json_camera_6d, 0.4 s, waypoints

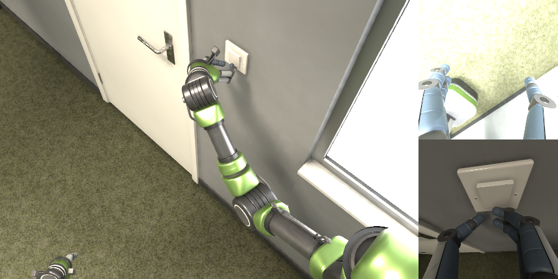R 49 -223 1169, 56 -29 78, 74 59 -32, 13, tips 0 -15 146, 12 15 146, -12 15 146. L -462 463 1276, -4 48 88, 0 -88 48, 126, tips 0 75 145, 12 -74 147, -12 -74 147. Camera 2047, 0 -52 -85
{"right": {"position": [0.049, -0.223, 1.169], "rotation": [0.367, -0.753, -0.545, 0.742, 0.591, -0.317], "gripper": 0.013, "thumb": [0.000, -0.015, 0.146], "index": [0.012, 0.015, 0.146], "middle": [-0.012, 0.015, 0.146]}, "left": {"position": [-0.462, 0.463, 1.276], "rotation": [-0.999, -0.023, -0.034, 0.004, -0.876, 0.483], "gripper": 0.126, "thumb": [0.000, 0.075, 0.145], "index": [0.012, -0.074, 0.147], "middle": [-0.012, -0.074, 0.147]}}

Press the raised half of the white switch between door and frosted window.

{"right": {"position": [0.056, -0.228, 1.170], "rotation": [0.366, -0.753, -0.547, 0.743, 0.590, -0.316], "gripper": 0.013, "thumb": [0.000, -0.016, 0.146], "index": [0.012, 0.014, 0.148], "middle": [-0.012, 0.014, 0.147]}, "left": {"position": [-0.461, 0.461, 1.276], "rotation": [-0.999, -0.026, -0.036, 0.005, -0.875, 0.484], "gripper": 0.126, "thumb": [0.000, 0.075, 0.145], "index": [0.012, -0.074, 0.147], "middle": [-0.012, -0.074, 0.147]}}
